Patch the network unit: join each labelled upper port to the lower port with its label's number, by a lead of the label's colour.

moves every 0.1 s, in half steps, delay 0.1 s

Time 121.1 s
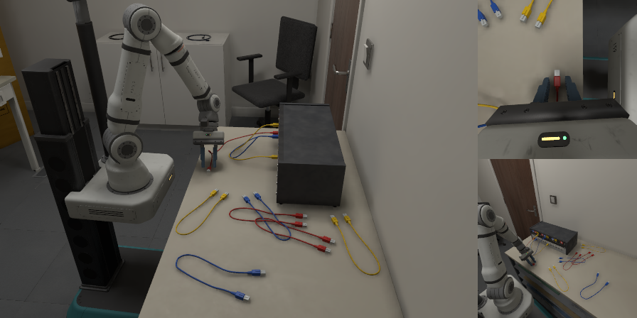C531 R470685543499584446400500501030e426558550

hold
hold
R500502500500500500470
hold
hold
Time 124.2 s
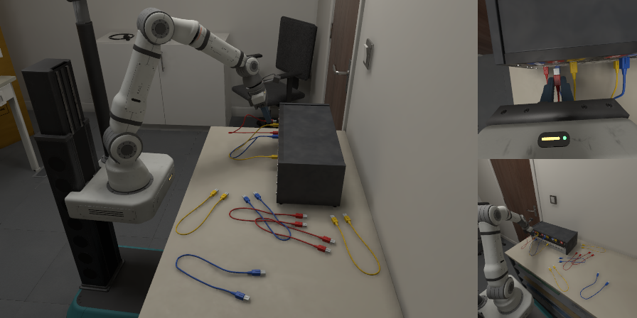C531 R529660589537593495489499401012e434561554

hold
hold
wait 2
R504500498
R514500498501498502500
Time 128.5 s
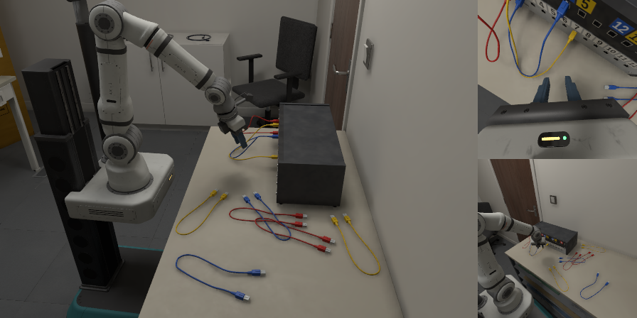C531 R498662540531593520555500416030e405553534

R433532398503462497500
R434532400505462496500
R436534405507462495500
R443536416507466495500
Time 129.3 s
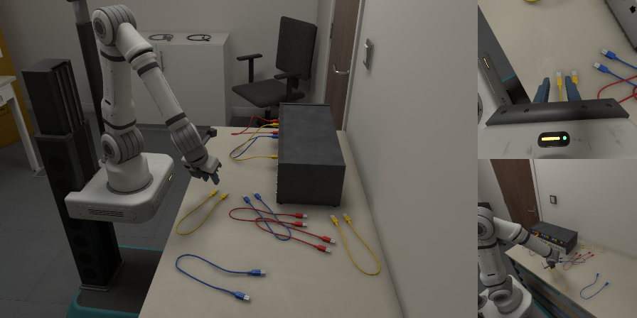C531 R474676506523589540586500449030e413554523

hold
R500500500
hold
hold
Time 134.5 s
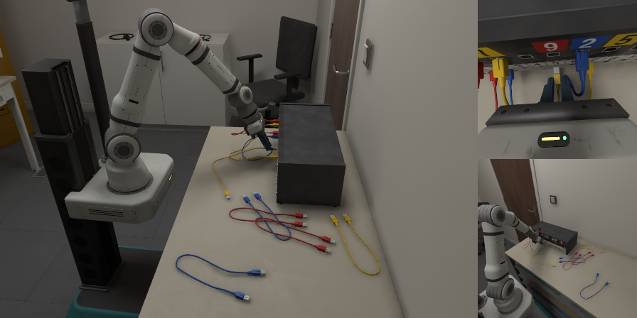C531 R527677564547588495490499401012e435561547

R523498497
R522500500
R513500499
R515500500
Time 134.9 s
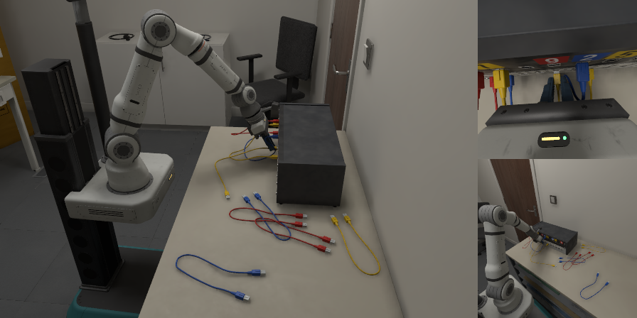C531 R530677564547588494490499401012e438561547

R517500499
hold
R513500499
R513500499
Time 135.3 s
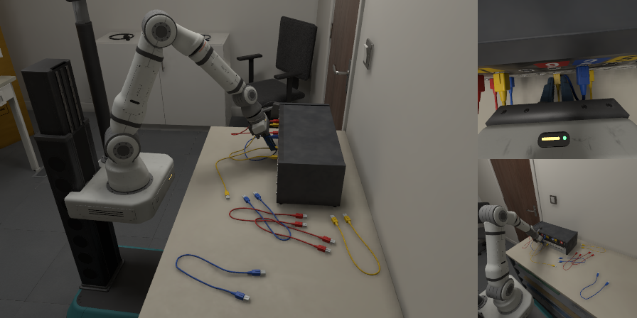C531 R531677564546588494490499401012e438562547

hold
R513500499
R515500500
hold
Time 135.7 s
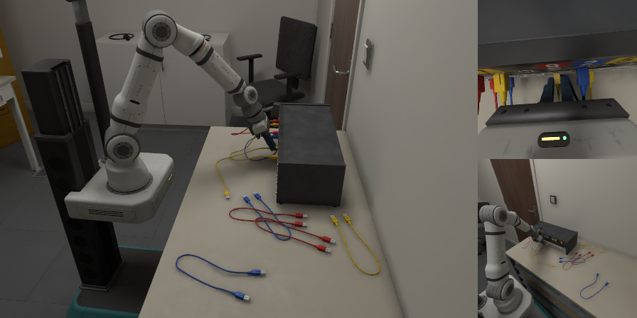C531 R531677563546589494490499401012e439562547

hold
R502502499499500498500
R501502502501500497512
hold
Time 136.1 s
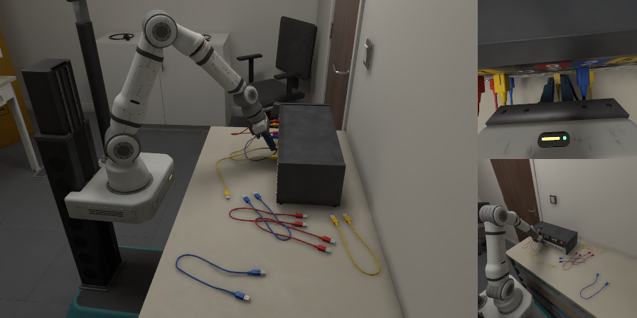C531 R531677564546589494489499401012e438562547

hold
hold
hold
hold
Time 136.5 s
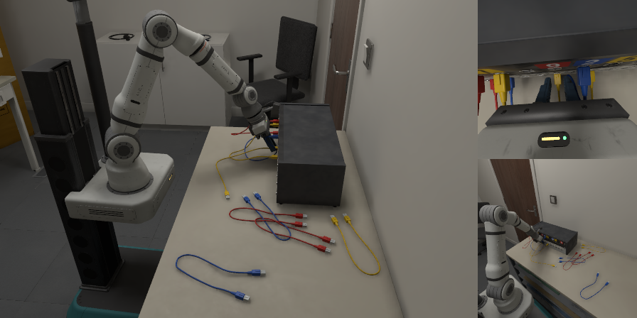C531 R531677564547588495489500401024e438562547

R497494499
R486474502
R474450506499502498506
R468432518499510498500
R465428521500520500500
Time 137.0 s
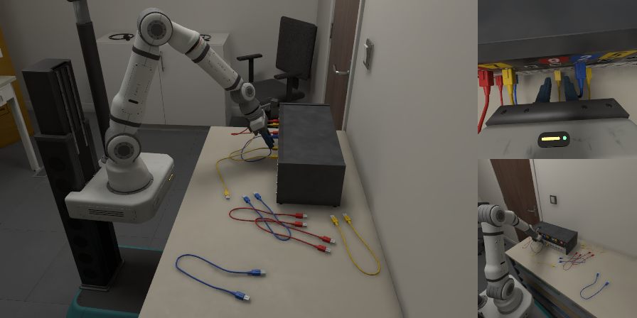C531 R528672564547588494489499401024e433559546

R466434491500530500500
R464444450500536500500
R458460411500540500500
R452474388498544501500
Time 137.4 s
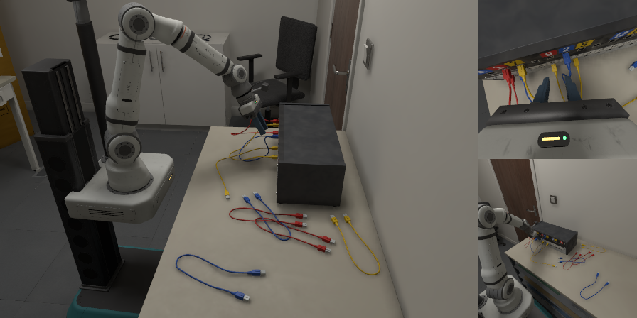C531 R521658562546588485469500405030e421555544

R446488377499546503500
R442500377501546502500
R440510378500548500500
R440516380498548501500
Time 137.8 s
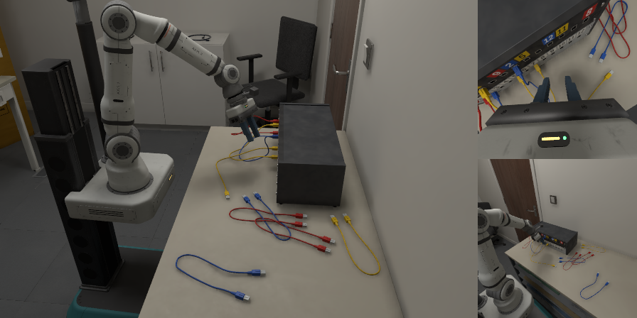C531 R509655537538588471440500420030e410553538

R439520380499550503500
R439522382498550501500
R442524388498546501500
R449526400500540500500
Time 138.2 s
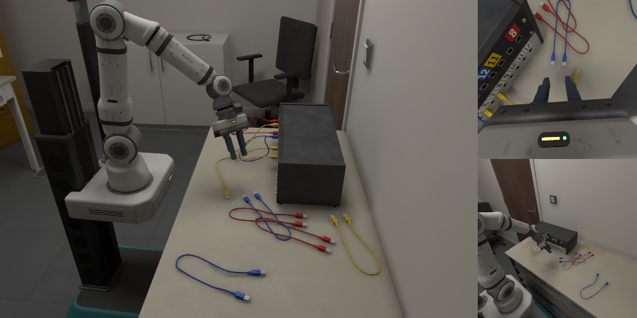C531 R496658512525588460416500446030e406553535

R463528427500530500500
R477530456498518501500
R490520481498508501500
hold
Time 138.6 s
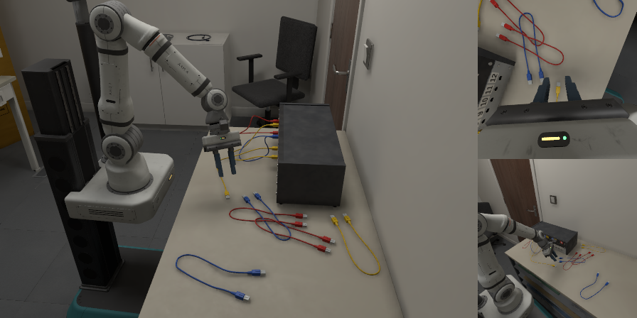C531 R488664496516588455406500467030e408553533

hold
hold
hold
R499522518500506500500
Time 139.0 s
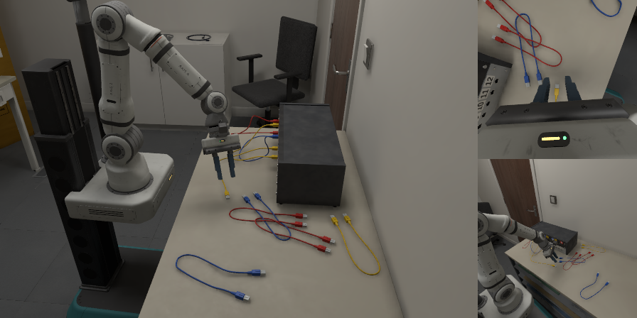C531 R487665495515588455405500468030e408553533

R496548536500510500500
R496564541501510502500
R497568534500508500500
R497564523500506500500
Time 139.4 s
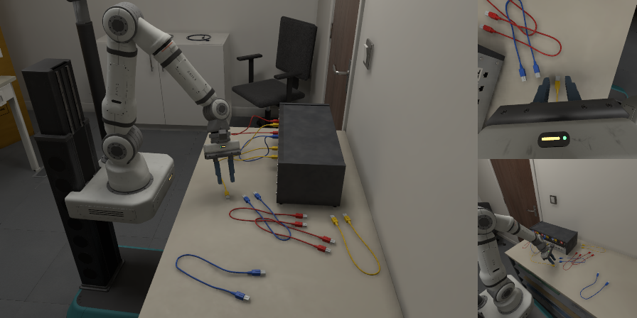C531 R487675502512588454404499474030e416554533

R499554513
R498540505
R499528503
R500514500
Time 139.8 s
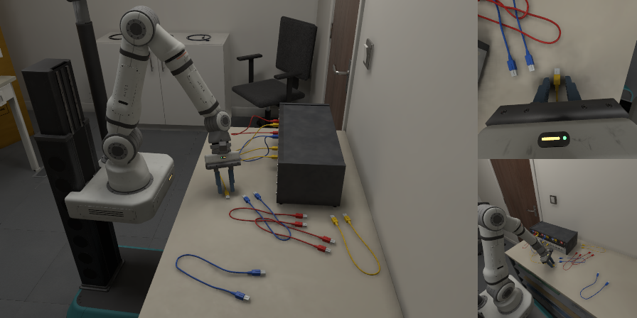C531 R487686504511588454403499475030e427557534

hold
hold
R500502500500500500470
hold
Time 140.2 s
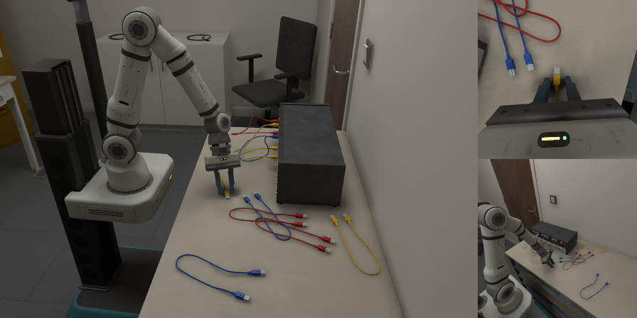C531 R486687504511588454403500475030e429557534

hold
hold
hold
hold
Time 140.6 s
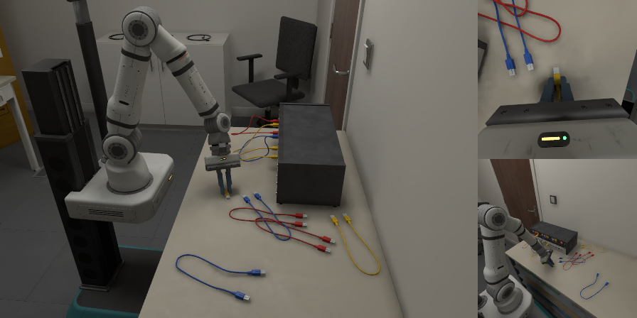C531 R486687505511588454403500475013e429557534

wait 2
R503472501500494500500
R508444508500486500500
R520430526500466500500
R535434548501448502500
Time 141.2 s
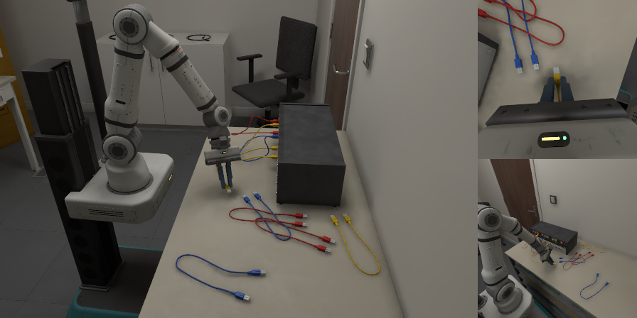C531 R488679506515588455405500468013e422556534

R549442570503436503500
R559448588503432503500
R567454597503430501500
R571462600503428501500
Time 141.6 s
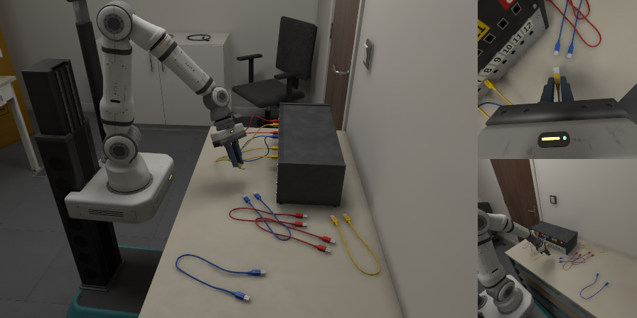C531 R499667522532589467430498428013e411553536

R571466600502428499500
R568472595501432497500
R566482579500442496500
R564494558500456496500
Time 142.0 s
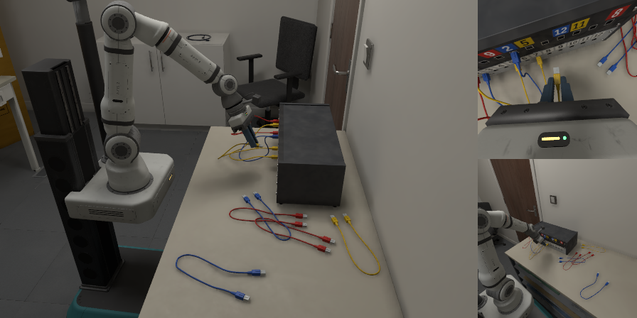C531 R513660542544589487474499404012e412554537

R554502529501474497500
R540504507
R521502498
R508500499
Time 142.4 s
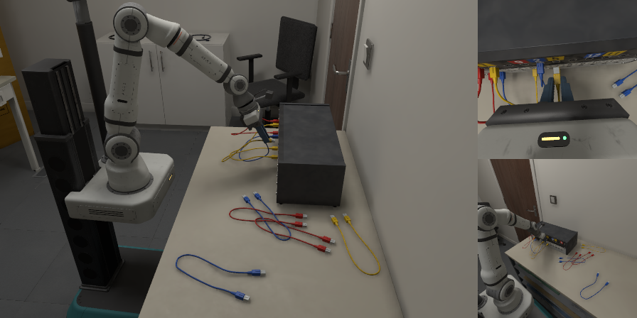C531 R524660548547588495489499401012e420555539

hold
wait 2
R504500498
R514500498
R523500497
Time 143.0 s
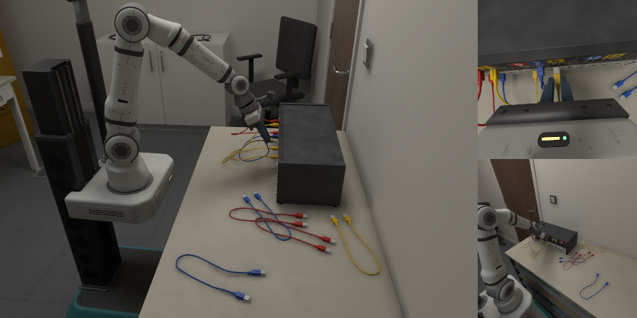C531 R524660548547588494489499401012e421555539

R523500497
R525500498499500498500
R517500499
R513500499
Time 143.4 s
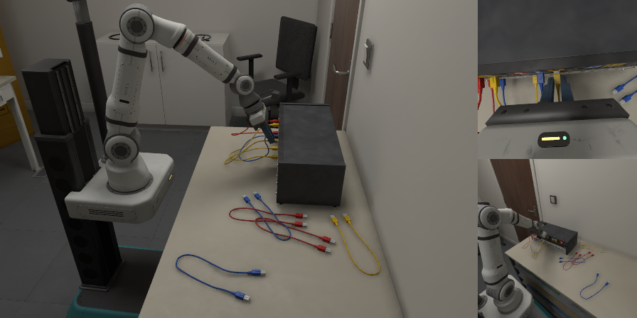C531 R528660547546589494489499401012e425556539

R515500500
R515500500
hold
hold
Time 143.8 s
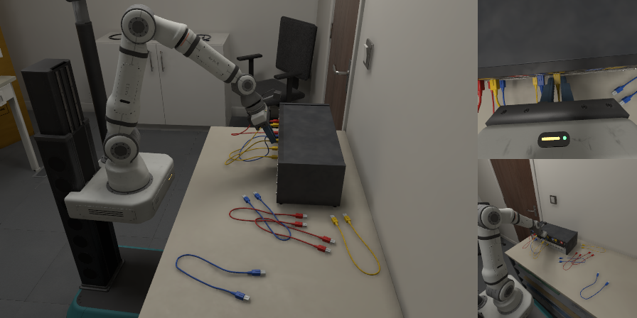C531 R529660547546589494489499401012e426557539

R513500499
R514500498
hold
hold
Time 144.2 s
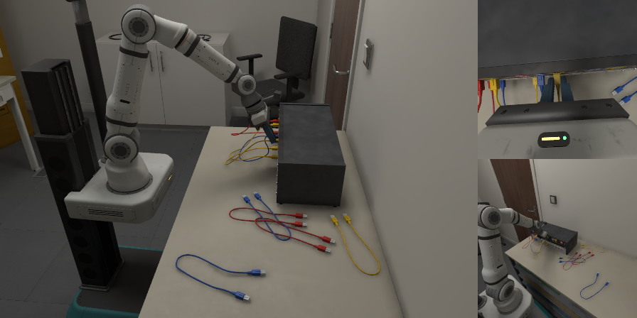C531 R529660547545589494489499401012e426557539

hold
R502502499499500498500
R500502500500500496512
hold
hold
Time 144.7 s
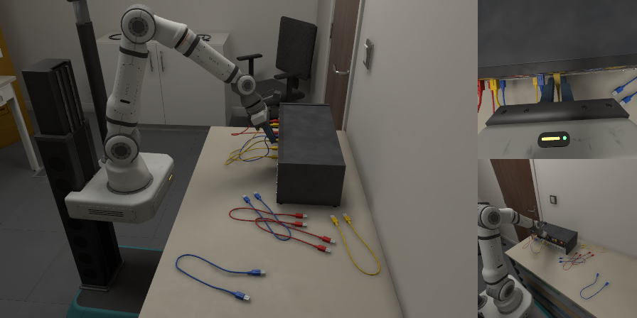C531 R529661547547588494489499401016e425556539

hold
R498494501
R487474501500498500500
R475456498501496502500
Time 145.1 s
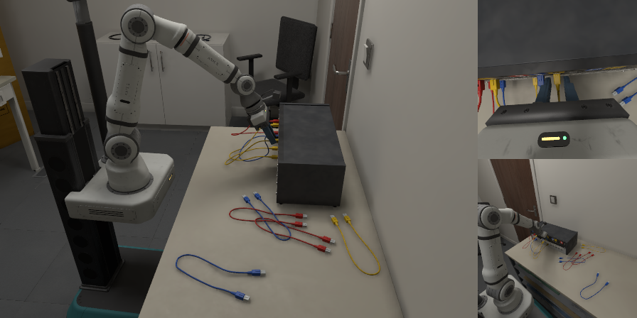C531 R529660547547588494489499401024e425556539

R468458476499482507500
R472474453498466512496
R477494436499454513500
R481504430499448513500
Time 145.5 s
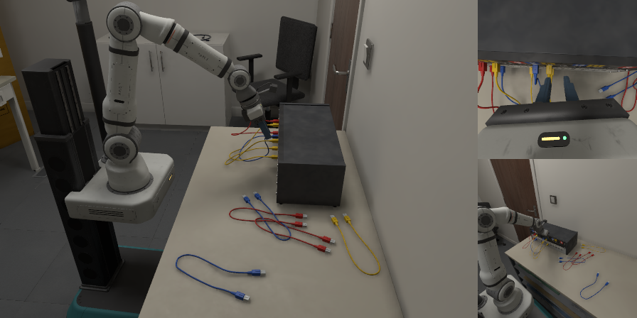C531 R523653540542591501506499400021e417554536

R484510422498442512500
R485516413497436508500
R484520405497432503500
R487522401498428501500
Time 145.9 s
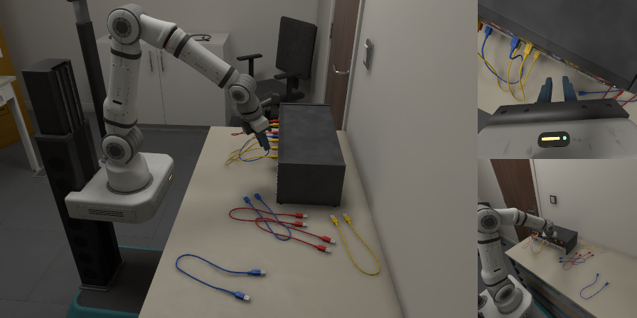C531 R519655523531594517548500412020e420555531

R489524398500428500500
R490528400502428499500
R493530401505428496500
R493532401508428494500
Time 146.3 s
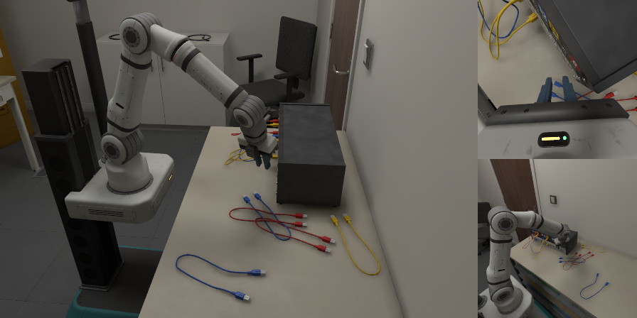C531 R516661501518593532586501449020e431559520

R495532402511428495500
R496532404512428497500
R498532408513430499500
R498534414513436501500
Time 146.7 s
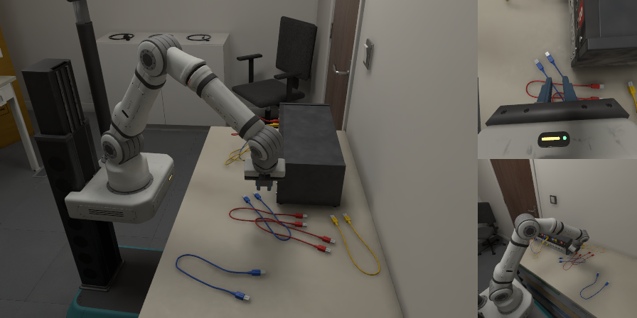C531 R515668480499589545600501500020e446570503

R497534427512444502500
R498536449508460503500
R499530472505476502500
R500518489
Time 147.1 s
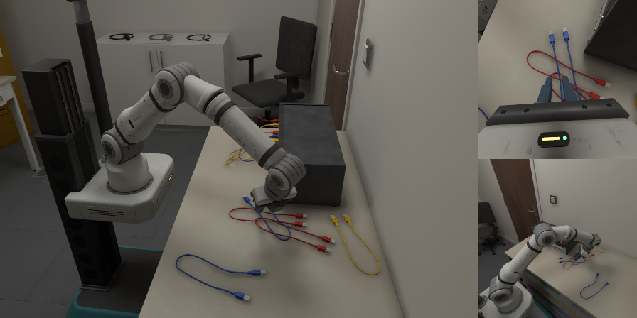C531 R515675467480585549594502535020e458586490

hold
hold
hold
hold
R507516497500500500493
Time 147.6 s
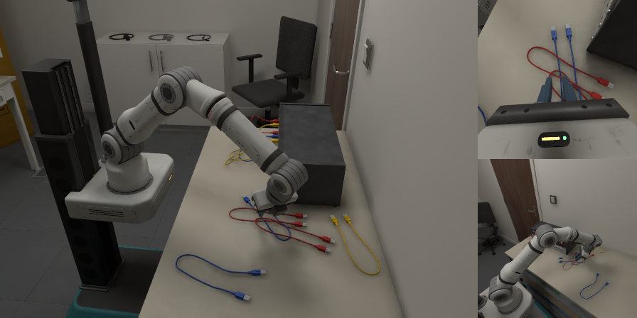C531 R515676466479585549593501537020e459588489

R513536495500502500500
R513542495
R506536498
R502528499
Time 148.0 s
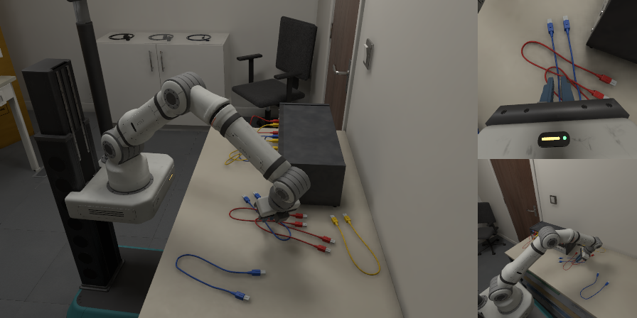C531 R517682465480585549593501536013e462592487

R500524500
R500512500
hold
R500500500499500498487
